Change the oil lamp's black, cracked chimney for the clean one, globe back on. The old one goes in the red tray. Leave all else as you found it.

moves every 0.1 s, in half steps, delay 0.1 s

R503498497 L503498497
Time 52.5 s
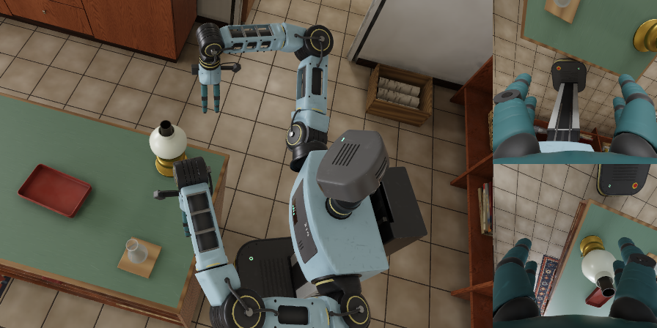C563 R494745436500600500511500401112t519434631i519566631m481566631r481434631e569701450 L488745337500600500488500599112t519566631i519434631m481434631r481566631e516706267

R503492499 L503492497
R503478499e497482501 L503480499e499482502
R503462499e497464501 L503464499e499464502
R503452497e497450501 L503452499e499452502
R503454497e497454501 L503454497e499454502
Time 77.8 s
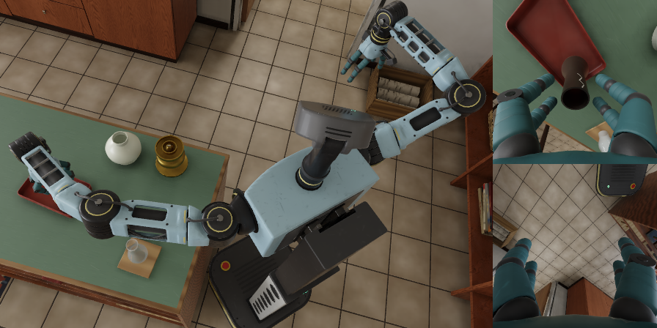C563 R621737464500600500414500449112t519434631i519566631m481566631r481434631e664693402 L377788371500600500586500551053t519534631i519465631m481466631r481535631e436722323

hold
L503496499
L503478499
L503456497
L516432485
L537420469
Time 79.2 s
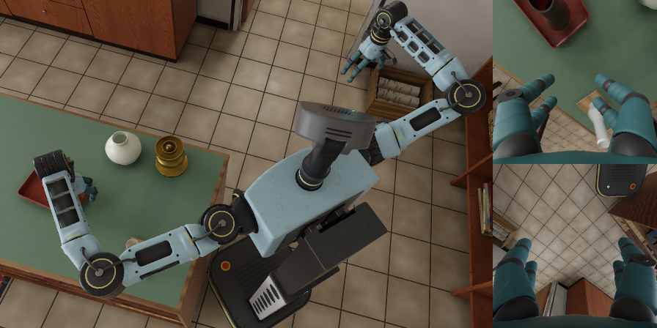C563 R621737464500600500414500449112t519434631i519566631m481566631r481434631e664693402 L404774350498600501586501551053t518534631i519465631m481466631r481535631e445723285

L627500403e591544400
L627502403e602540406
L623502408e611530411
L617504412e615512422
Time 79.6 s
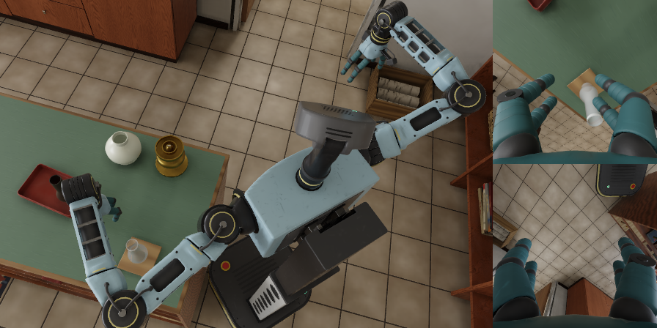C563 R621737464500600500414500449112t519434631i519566631m481566631r481434631e664693402 L423774335498600501586501551053t518534631i519465631m481466631r481535631e459730268

L599508424e609494432
L578512442e590478449
L548512463e560474467
hold
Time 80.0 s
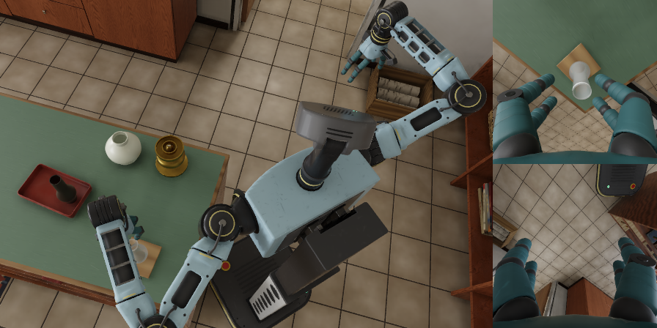C563 R621737464500600500414500449112t519434631i519566631m481566631r481434631e664693402 L439775323499600501586501551053t518534631i519465631m481466631r481535631e476731257

hold
hold
L501500498
hold
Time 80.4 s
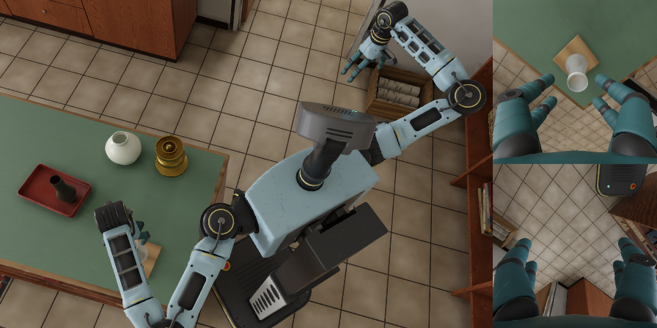C563 R621737464500600500414500449112t519434631i519566631m481566631r481434631e664693402 L442776321500600500586500551053t518534631i519465631m481466631r481535631e480728255

Lt500496500i500503501m500504500r500497501
L504510500t500495500i500505501m500505500r500495501
L506524502t500495500i500505500m500505500
L507540503t500495500i500505500m500505500r500495500
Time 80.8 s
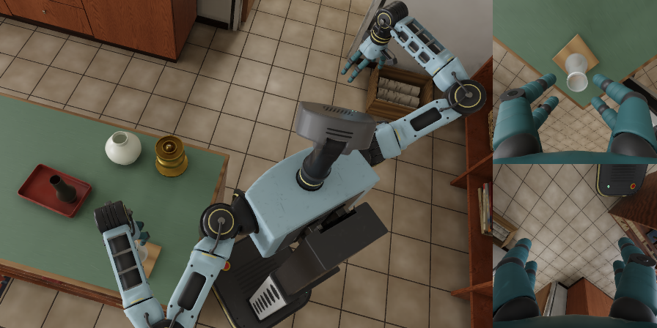C563 R621737464500600500414500449112t519434631i519566631m481566631r481434631e664693402 L442776321500600500586500551046t518531631i519468631m481469631r481532631e480728255

L506550502t500495500i500506500m500505500r500495500
L504550500t500495500m500506500r500494500e505504498
L503544499t500494500i500505500m500506500r500495500e502504501
L503530499t500494500i500506500m500506500r500494500
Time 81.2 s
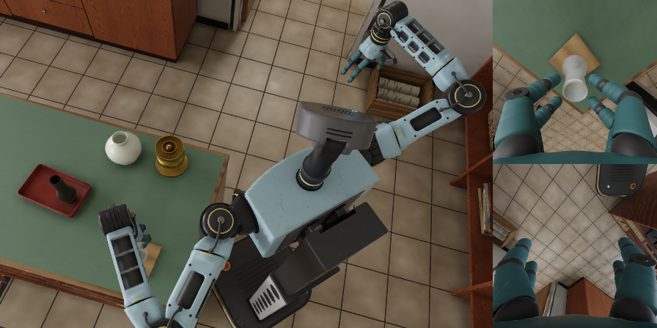C563 R621737464500600500414500449112t519434631i519566631m481566631r481434631e664693402 L443784321500600500586500551035t519525631i519474631m481474631r481526631e480728255

Lt500494500i500506500m500506500r500494500
Lt500494500i500506500m500506500r500494500
Lt500494500i500506500m500506500r500494500
Lt500494500i500506500m500506500r500494500
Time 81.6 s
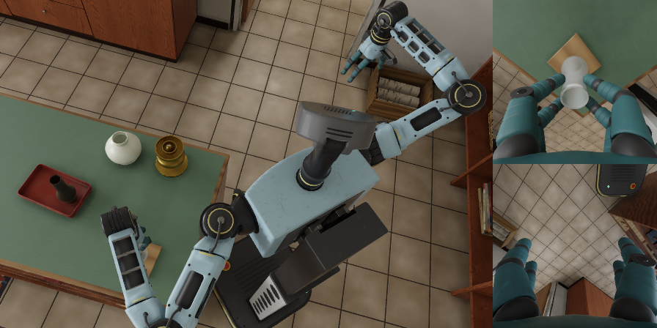C563 R621737464500600500414500449112t519434631i519566631m481566631r481434631e664693402 L443787321500600500586500551019t518517631i519481631m481482631r481519631e480728255

Lt500494500i500506500m500506500r500494500
Lt500499500i500501500m500501500r500494500
Lr500497499
Lt500494498i500508497m500509497r500493498
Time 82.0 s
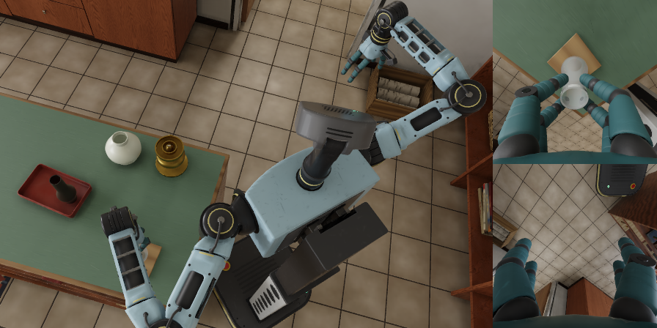C563 R621737464500600500414500449112t519434631i519566631m481566631r481434631e664693402 L444787321500600500586500551014t519514632i519484632m481484632r481514632e480728255

Lt500489495i500516493m500517493r500487494
L500500500i500517493
Li500514494
L499500502
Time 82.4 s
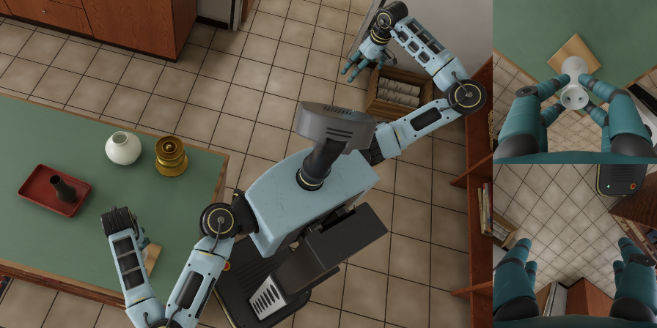C563 R621737464500600500414500449112t519434631i519566631m481566631r481434631e664693402 L443787321500600500586500551009t519512630i519486631m481487631r481512631e480728255

L500500500t499491497
Lr500488495
hold
hold
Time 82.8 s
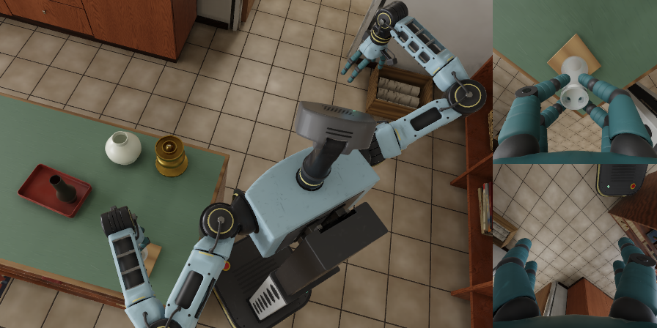C563 R621737464500600500414500449112t519434631i519566631m481566631r481434631e664693402 L443787322500600500586500551009t519512631i519486631m481487631r481512631e480728255

L500484500
L500464500
L501434503501500498500
L501410509503500497500e487506506
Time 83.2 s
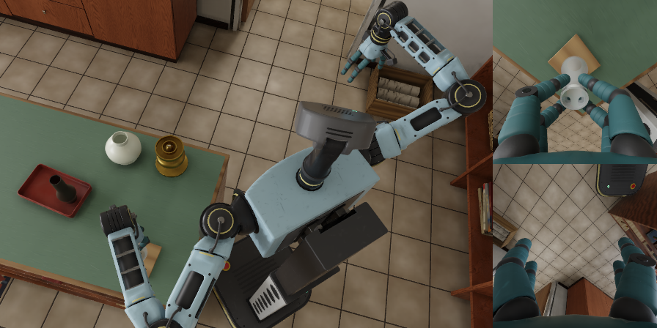C563 R621737464500600500414500449112t519434631i519566631m481566631r481434631e664693402 L443784322500600500586500551009t519512631i519486631m481487631r481512631e480728255

L503390520504500495500t499490496i500516494m500516493r500486494e470494512
L505380538t499488495i500518492m500518492r500484493e447472523
L509382561502500494500i500519492m500519491r500483492e419464538
L514390582502500494500
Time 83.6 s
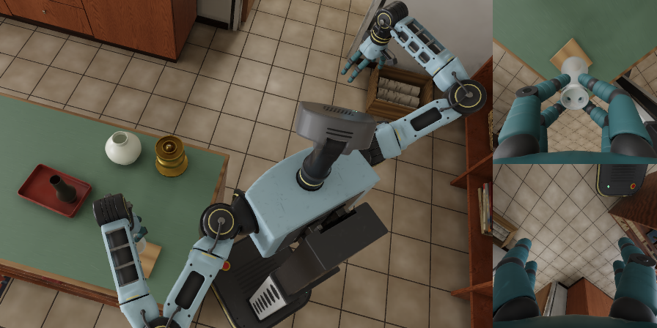C563 R621737464500600500414500449112t519434631i519566631m481566631r481434631e664693402 L444767325502600502586498551009t519512631i519487631m481487631r481512630e477727256

L517408603503500493500
L520424617503500493500
L522442628505502493500
L524456635505500493500
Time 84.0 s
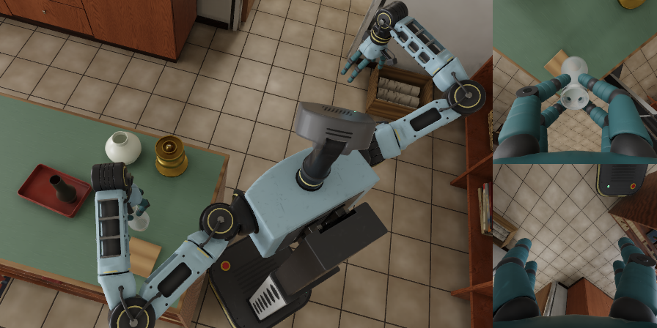C563 R621737464500600500414500449112t519434631i519566631m481566631r481434631e664693402 L446752343505600503586494551008t519512631i519487631m481487631r481512630e456721270

L524470640505500493500
L525482642505500493500
L525490642505500493500
L525496642507500494500e449492635
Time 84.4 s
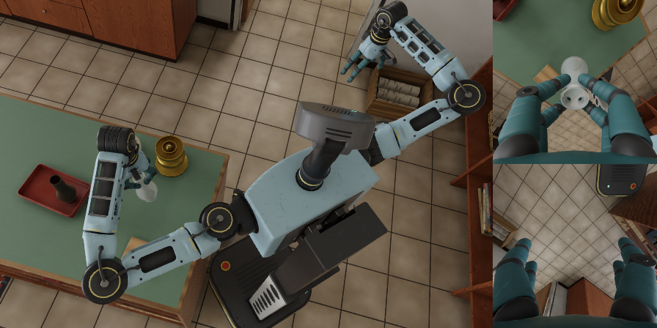C563 R621737464500600500414500449112t519434631i519566631m481566631r481434631e664693402 L450748365509600504586490551008t519512631i519487631m481487631r481512630e442720291

L525498642507500494500e462490635
L525498642
L525500642506500496500
L524502640506500496500
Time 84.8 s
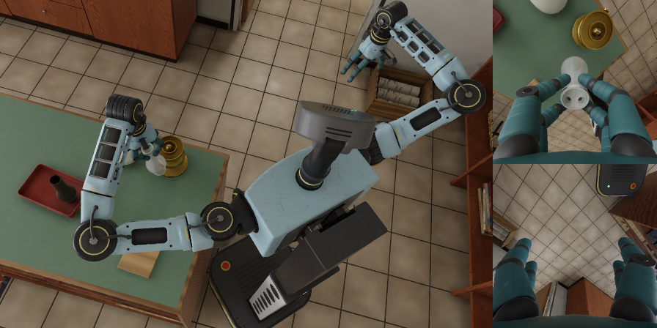C563 R621737464500600500414500449112t519434631i519566631m481566631r481434631e664693402 L453748385512599506585487551008t519512631i519487631m481487631r481512630e437719307

L524514629506500496500
L520526610
L515538574505500498500
L509542540
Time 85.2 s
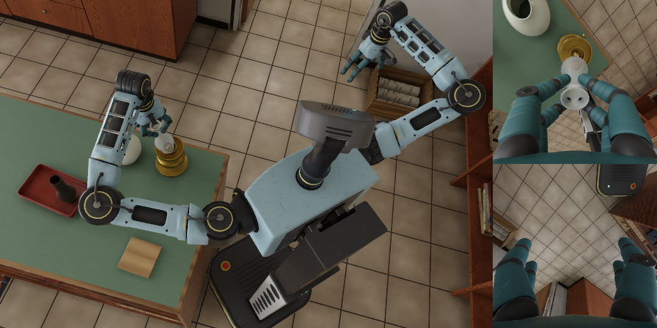C563 R621737465500600500414500449112t519434631i519566631m481566631r481434631e664693402 L457751406515599507585484550008t519512631i519487631m481487631r481512630e437719329

L503534514
hold
hold
hold
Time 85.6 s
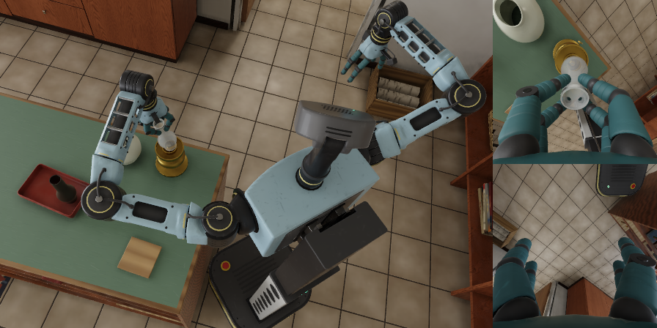C563 R621737464500600500414500449112t519434631i519566631m481566631r481434631e664693402 L457755408515599508585483550008t519512631i519487631m481487631r481512630e437720330

hold
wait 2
Li501518492m501518492r501483492
L500498496i501518492m501518492r501483492
Li501518492m501518492r501483492
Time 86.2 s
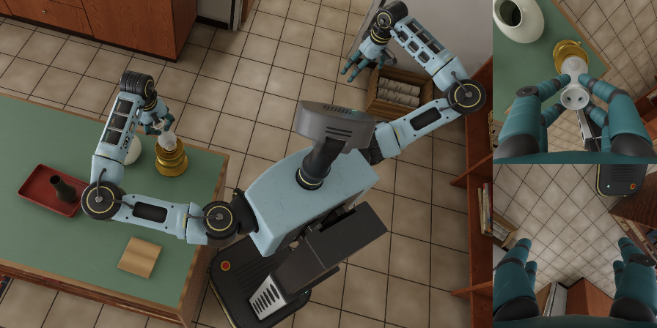C563 R621737464500600500414500449112t519434631i519566631m481566631r481434631e664693402 L457755408515598509585483550008t519512631i519487631m481487631r481512630e437720330

L500498496i501518492m501518492r501483492
Li501518492m501518492r501483492
Li501518492m501518492r501483492
Li501518492m501518492r501483492
Li501518492m501518492r501483492
Li501518492m501518492r501483492
L501502496i502518492m502518492r502483492
L500506496503500499500i502518492m502518492r502483492
L500510496i502518492m502518492r502483492
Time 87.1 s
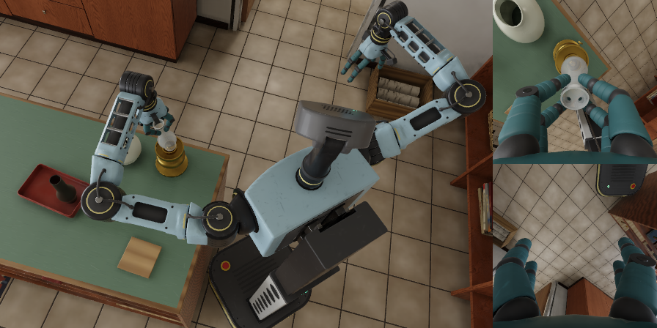C563 R621737464500600500414500449112t519434631i519566631m481566631r481434631e664693402 L457755408515598509585483550008t519512631i519487631m481487631r481512630e437720330

L498512495503498499500i502518492m502518492r502483492
L496510494503498499500i502518492m502518492r502483492
L494506493i502518492m502518492r502483492
L492504493i502518492m502518492r502483492
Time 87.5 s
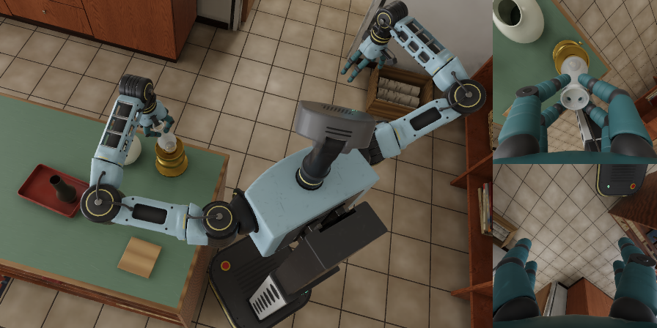C563 R621737464500600500414500449112t519434631i519566631m481566631r481434631e664693402 L457757407515598510584482550008t519512631i519487631m481487631r481512630e437721328

L494502493i502518492m502518492r502483492
L496504494499500502500i502518492m502518492r502483492
L501504498499500504500i502518492m502518492r502483492
L504504500495500507500i502518492m502518492r502483492
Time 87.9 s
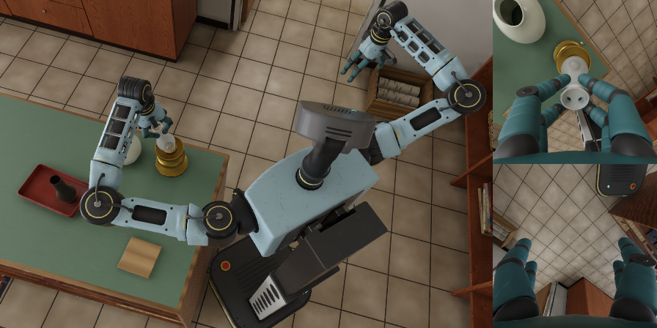C563 R621737464500600500414500449112t519434631i519566631m481566631r481434631e664693402 L456758407515598510584482550008t519512631i519487631m481487631r481512630e437722327

L509504504495500509500i502518492m502518492r502483492
L513504505494500511500i502518492m502518492r502483492
L513504505494500511500i502518492m502518492r502483492
L515504506495500509500i502518492m502518492r502483492
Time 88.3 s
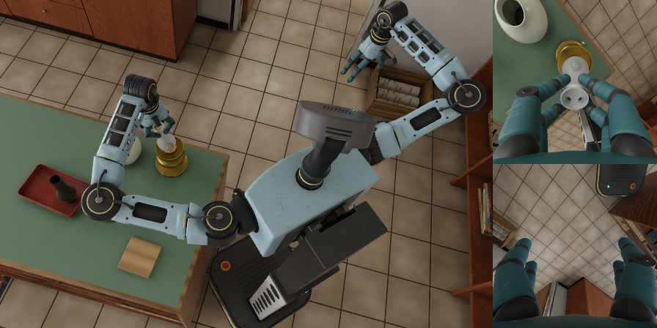C563 R621737464500600500414500449112t519434631i519566631m481566631r481434631e664693402 L457759408511599508585487551008t519512631i519487631m481487631r481512630e437721329

L513504505496500509500i502518492m502518492r502483492
L513504505496500509500i502518492m502518492r502483492
L515504506496500509500i502518492m502518492r502483492
L513504505495500509500i502518492m502518492r502483492
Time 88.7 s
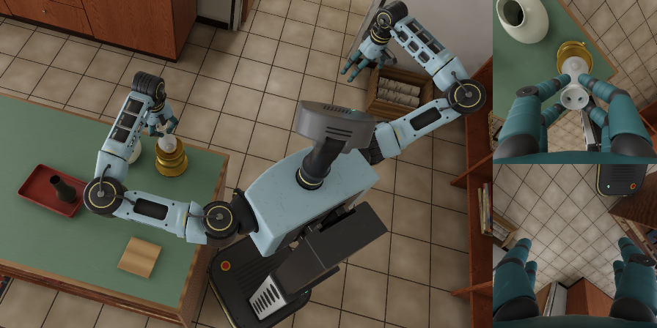C563 R621737464500600500414500449112t519434631i519566631m481566631r481434631e664693402 L459760409505600505586493551008t519512631i519487631m481487631r481512630e438721334

L513504505495500509500i502518492m502518492r502483492
L511506504495500507500i502518492m502518492r502483492
L510508502i502518492m502518492r502483492
L506508500t498488495i502518492m502518492r502483492
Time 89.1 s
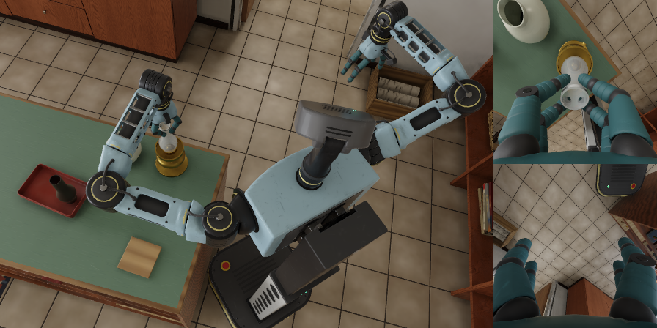C563 R621737464500600500414500449112t519434631i519566631m481566631r481434631e664693402 L461760410502600502586498551008t519512631i519487631m481487631r481512630e439721336

L501508498499500502500i502518492m502518492r502483492
L499508497i502518492m502518492r502483492
L499500497500500500500i502518492m502518492r502484492
Li502518492m502518491r502484492
Li502518492m502518491r502484492
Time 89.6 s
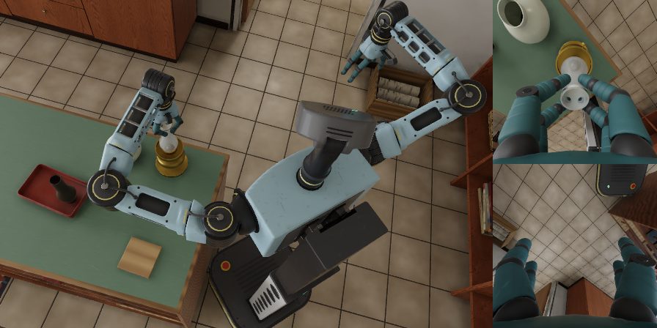C563 R621737464500600500414500449112t519434631i519566631m481566631r481434631e664693402 L461761410500600502586499551008t519512631i519487631m481487631r481512630e439720337

Li502518492m502518491r502484492
Li502518492m502518492r502484493
L500500496i502518492m502518492r502484493
Lt499493497i501510496m501510496r501491496
Lt500499500i500501500m500501500r500499500
Lt500502500i500498500m500498500r500502500
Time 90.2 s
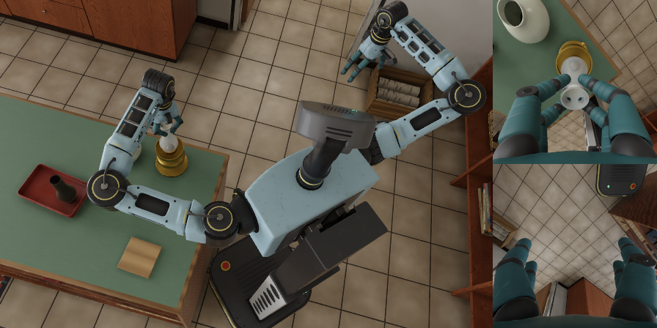C563 R621737464500600500414500449112t519434631i519566631m481566631r481434631e664693402 L461760410501600502586498551009t519512631i519487631m481487631r481512630e439721337

Lt500504500i500496500m500496500r500504500
Lt500510500i500491500m500491500r500509500
Lt499524499i500477499m500477499r500524499
Lt499532499i500468499m500468499r500532499
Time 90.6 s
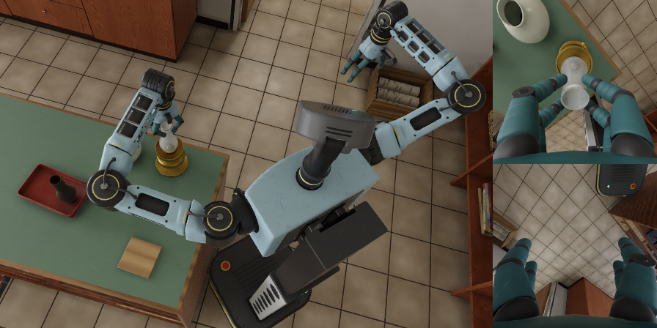C563 R621737464500600500414500449112t519434631i519566631m481566631r481434631e664693402 L461761410501600502586498551030t519524631i519477631m481477631r481522631e439721337

Lt500522500i500477500m500477500r500524500
Li500488500r500513500
hold
Lm500499500
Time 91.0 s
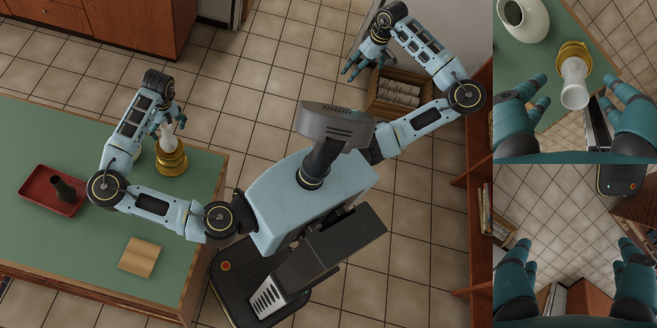C563 R621737464500600500414500449112t519434631i519566631m481566631r481434631e664693402 L461761410501600502586498551074t519546631i519455631m481455631r481545631e439721337

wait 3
L499498497
hold
L499488497
L501466498
L490442498
L470422501
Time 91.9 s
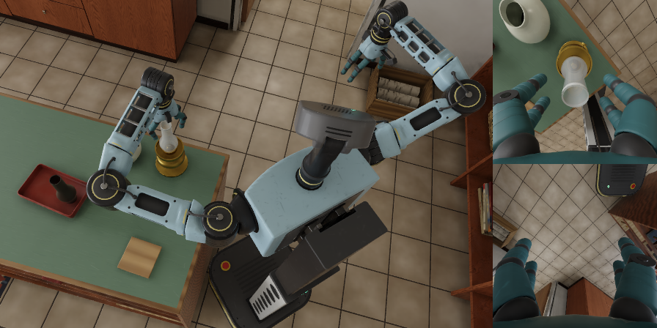C563 R621737464500600500414500449112t519434631i519566631m481566631r481434631e664693402 L461758410501600502586498551074t519546631i519455631m481455631r481545631e439720337

L438424506e505458504
L401448514e505462508
L374480516497500501500e505476508
L358512519e505494515
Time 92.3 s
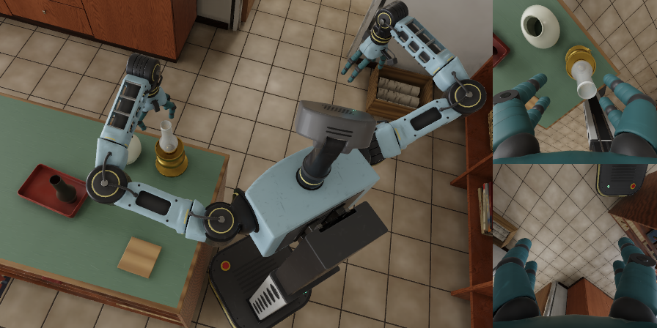C563 R621737464500600500414500449112t519434631i519566631m481566631r481434631e664693402 L451748412501600502586498551074t519546631i519455631m481455631r481545631e440715338

L359540517
L368566516
L386592512
L408616510
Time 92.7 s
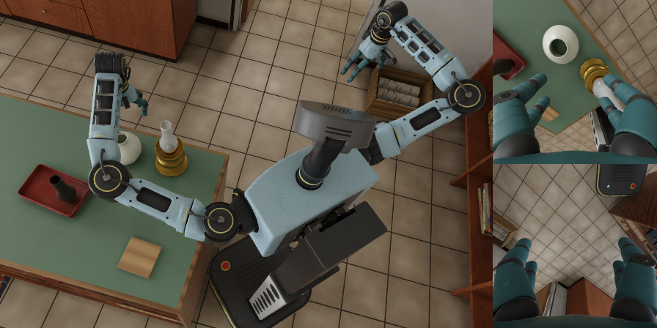C563 R621737464500600500414500449112t519434631i519566631m481566631r481434631e664693402 L430754415502600500586498551074t519546631i519455631m481455631r481545631e440715340

L431632506500502504500
L456638505
L472628500
L485606499
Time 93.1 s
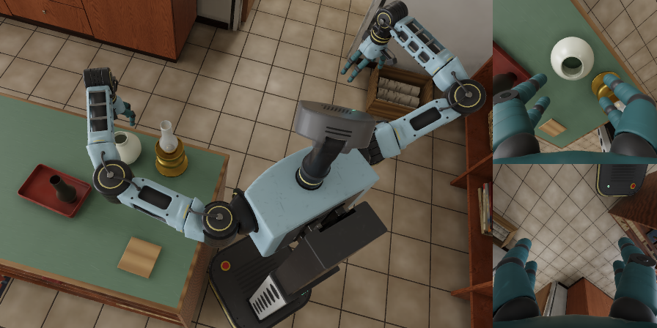C563 R621737464500600500414500449112t519434631i519566631m481566631r481434631e664693402 L419773417501600500586499551074t519546631i519455631m481455631r481545631e441721343

L494576498
L499544497
hold
L501508496500500500500
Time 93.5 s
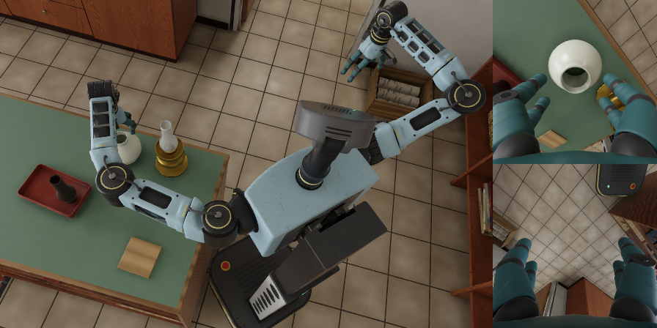C563 R621737464500600500414500449112t519434631i519566631m481566631r481434631e664693402 L418785417500600500586500551074t519546631i519455631m481455631r481545631e441727344

hold
hold
hold
L503518499t500495500i500505500m500505500r500494500
L502536501
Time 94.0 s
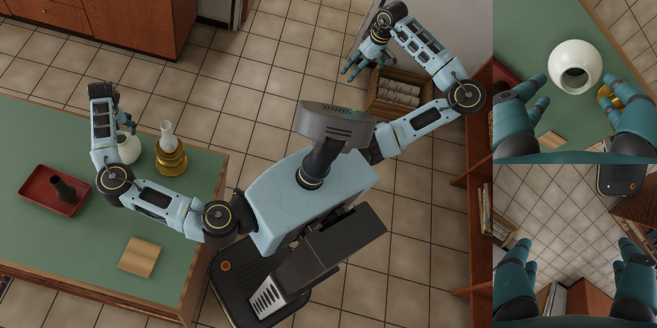C563 R621737464500600500414500449112t519434631i519566631m481566631r481434631e664693402 L418786417500600500586500551074t519546631i519455631m481455631r481545631e441727344

L502548501i500505500m500505500
L500548500t500495500i500505500m500505500r500495500
L499534497t500495500i500505500m500505500r500495500
Lt500495500i500505500m500505500r500495500
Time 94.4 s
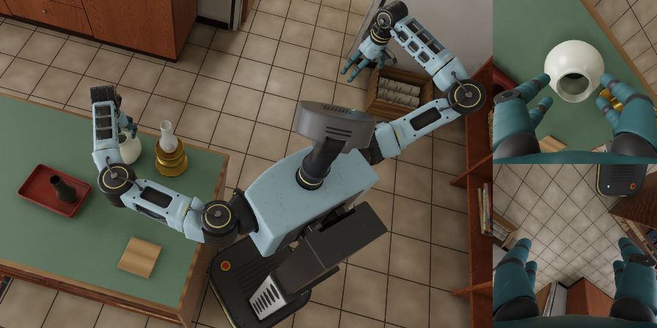C563 R621737464500600500414500449112t519434631i519566631m481566631r481434631e664693402 L418793417501600500586500551062t519539631i519461631m481461631r481539631e442730345

Lt500495500i500505500m500505500r500495500
L501502496t500495500i500505500m500505500r500495500
Lt500495500i500505500m500505500r500495500
Lt500495500i500505500m500505500r500495500
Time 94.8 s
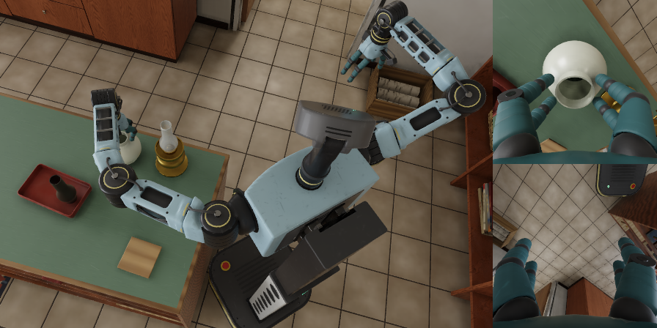C563 R621737464500600500414500449112t519434631i519566631m481566631r481434631e664693402 L418794417500600500586500551052t519534631i519466631m481465631r481534631e442730345

Lt500495500i500505500m500505500r500495500
Lt500495500i500505500m500505500r500495500
Lt500495500i500505500m500505500r500495500
Lt500497500i500502500m500505500r500495500
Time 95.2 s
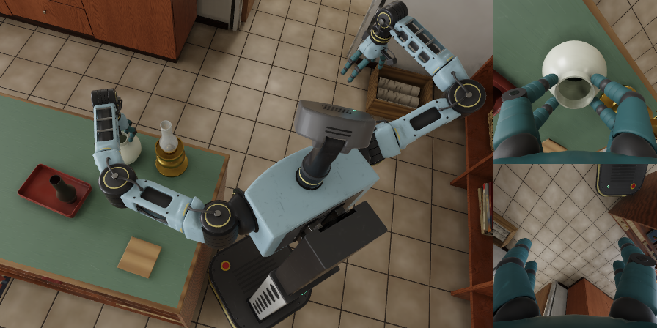C563 R621737464500600500414500449112t519434631i519566631m481566631r481434631e664693402 L418794417500600500586500551040t519527631i519471631m481473631r481527631e442731345

Lt500500499i500500499m500505500r500495500
Lt500498500i500503500m500502500r500499500
Lt500493498i500511498m500509498r500492498
Lt500488497i500517496m500515496r500486496
hold
Lm500514496
hold
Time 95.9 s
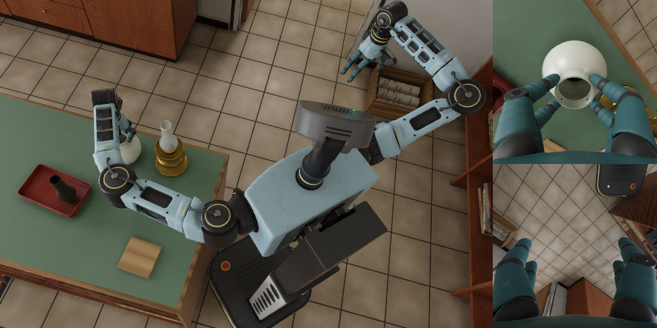C563 R621737464500600500414500449112t519434631i519566631m481566631r481434631e664693402 L418794417500600500586500551036t519526631i519473631m481475631r481524631e442731345

Lt499491498
L501488498
L501472498
L501444498
L501414496
L503384497500498500500t500490498m500515496r500486496
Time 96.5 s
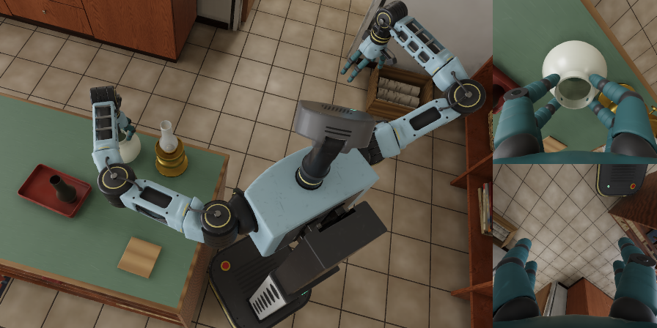C563 R621737464500600500414500449112t519434631i519566631m481566631r481434631e664693402 L418790417500600500586500551036t519526631i519473631m481475631r481524631e442729344

L508364497t500488497i500517495m500517495r500484495
L510352495t500487496i500519494m500519494r500482494
L515348495t500487496i500521493m500520493
L519346494r500482494
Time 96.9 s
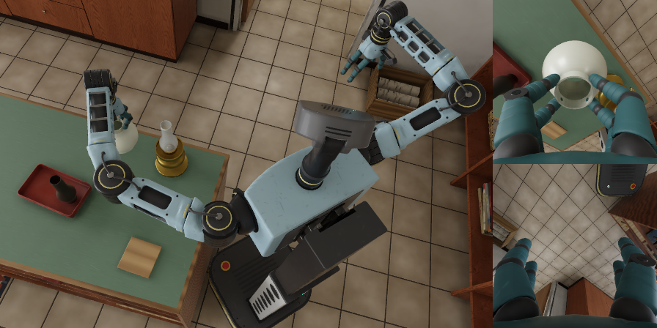C563 R621737464500600500414500449112t519434631i519566631m481566631r481434631e664693402 L419769417500600500586500551036t519525631i519473631m481475631r481524631e441722344

L526346495
L533348493
L541350492
L556356489e522424509
